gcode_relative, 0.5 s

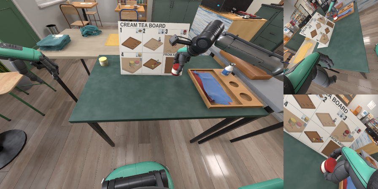R 572 -278 122, 1 1 -100, 98 -18 0, 42, tips 15 17 124, 23 73 126, 6 74 125, -10 42 56, -22 42 51. L 513 305 162, -1 1 -100, -50 87 1, 30, tips 15 -24 124, 24 -69 125, 6 -69 125, -10 -41 66, -21 -39 60. Base. Camera 172 -14 421, 62 -12 -77, -15 -99 3

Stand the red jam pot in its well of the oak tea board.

T1 G91 G1 X0.0 Y0.0 Z0.0 A0.0 B0.0 C0.0 S27.3
T2 G91 G1 X0.0 Y0.0 Z0.0 A0.0 B0.0 C0.0 S30.7
M100 (base) -0.3 -4.4 -16.2
